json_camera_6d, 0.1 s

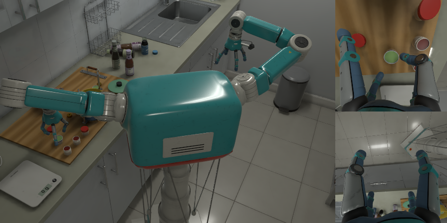R 312 -252 1622, -2 75 66, -98 12 -17, 126, tips 0 -73 123, 72 0 123, 0 72 123, -72 0 123. L -518 93 1526, -2 76 65, 96 -17 23, 54, tips 0 33 123, 94 0 110, 0 -34 123, -94 0 111. Base. Camera 1167, 2 -75 -66
{"right": {"position": [0.312, -0.252, 1.622], "rotation": [0.207, 0.647, -0.734, -0.978, 0.123, -0.167], "gripper": 0.126, "thumb": [0.000, -0.073, 0.123], "index": [0.072, 0.000, 0.123], "middle": [0.000, 0.072, 0.123], "ring": [-0.072, 0.000, 0.123]}, "left": {"position": [-0.518, 0.093, 1.526], "rotation": [-0.280, -0.633, 0.722, 0.960, -0.166, 0.228], "gripper": 0.054, "thumb": [0.000, 0.033, 0.123], "index": [0.094, 0.000, 0.110], "middle": [0.000, -0.034, 0.123], "ring": [-0.094, 0.000, 0.111]}, "base": [0.000, 0.000, 0.000]}

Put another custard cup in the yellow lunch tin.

{"right": {"position": [0.312, -0.252, 1.622], "rotation": [0.207, 0.646, -0.734, -0.978, 0.123, -0.167], "gripper": 0.126, "thumb": [0.000, -0.073, 0.123], "index": [0.072, 0.000, 0.123], "middle": [0.000, 0.072, 0.123], "ring": [-0.072, 0.000, 0.123]}, "left": {"position": [-0.518, 0.096, 1.529], "rotation": [-0.281, -0.633, 0.722, 0.960, -0.166, 0.228], "gripper": 0.053, "thumb": [0.000, 0.033, 0.123], "index": [0.097, 0.000, 0.108], "middle": [0.000, -0.034, 0.123], "ring": [-0.096, 0.000, 0.109]}, "base": [0.000, 0.000, -0.001]}
